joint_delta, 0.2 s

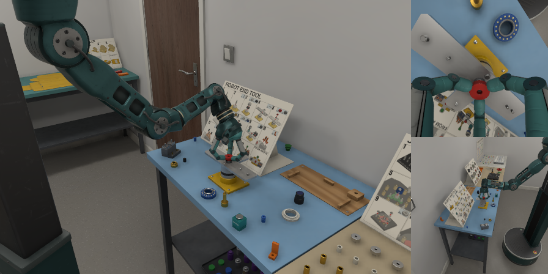R joints 13 35 67 -40 -96 -99, 543 -180 950, 1 0 -100, 17 99 0, 26, tips 0 -22 136, 19 11 136, -18 11 136. Torso joints 789. Base. Camera -353 -639 1529, 76 47 -44, 52 -85 -2

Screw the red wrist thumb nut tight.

R508584341521388751485t500504498i493496496m507496496
